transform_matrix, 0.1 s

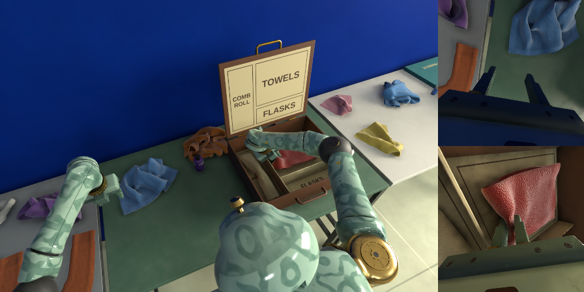R 615 -359 42, 5 -57 -82, -4 -82 57, 14. L 585 316 193, 21 0 -98, 1 -100 0, 59. Base. Camera 48 104 924, 62 -21 -75, -37 -93 -5
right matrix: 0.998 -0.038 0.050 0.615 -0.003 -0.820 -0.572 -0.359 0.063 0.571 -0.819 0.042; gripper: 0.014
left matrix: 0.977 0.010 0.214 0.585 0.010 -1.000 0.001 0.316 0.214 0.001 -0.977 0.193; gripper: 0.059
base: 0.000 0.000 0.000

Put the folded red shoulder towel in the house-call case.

right matrix: 0.998 -0.035 0.046 0.614 -0.004 -0.831 -0.557 -0.356 0.058 0.556 -0.829 0.040; gripper: 0.009
